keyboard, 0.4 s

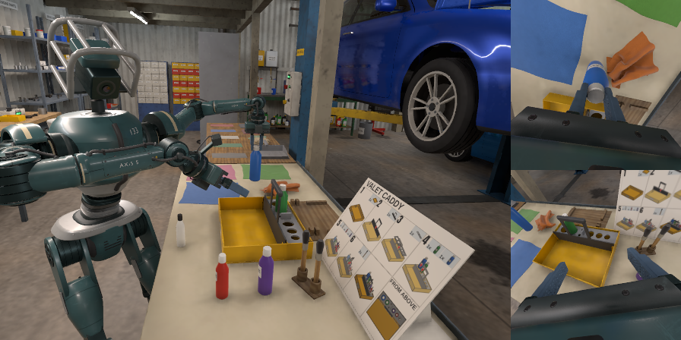R -55 318 816, 64 58 50, 61 0 -79, 110. L 18 356 1414, -1 100 0, 99 1 16, 29. Base. Camera 588, 1 31 95, 100 -4 0

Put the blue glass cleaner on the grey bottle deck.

L> d24 r5 s57 x8
